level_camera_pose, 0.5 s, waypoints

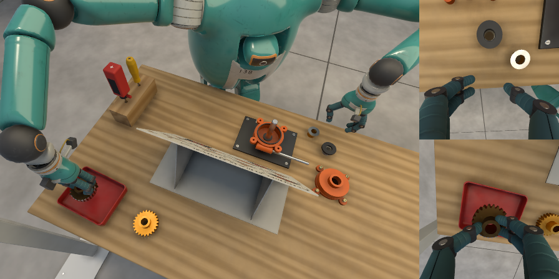R -336 627 207, 1 100 -1, 99 -1 -15, 21, tips 0 -18 144, 12 18 146, -12 21 146. L 471 661 453, 1 100 0, -88 1 48, 49, tips 0 34 145, 12 -32 147, -12 -33 146. Base. Camera 727, 3 87 50, 100 -3 0
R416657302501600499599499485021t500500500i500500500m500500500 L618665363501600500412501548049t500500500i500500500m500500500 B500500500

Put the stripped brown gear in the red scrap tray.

R417662302501600499599499485007t500528486i500478490m500474489 L618665363500600500412500548049t500499500
